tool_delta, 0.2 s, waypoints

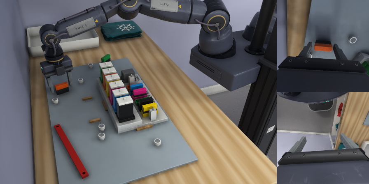R 327 262 1292, 0 100 0, -87 0 -50, 110. L -318 602 859, 0 100 0, 83 0 55, 68. Base. Camera 644, 0 59 81, 100 0 0

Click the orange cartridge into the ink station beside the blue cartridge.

R500500500500500500500 L500500500500500500471 B500500500
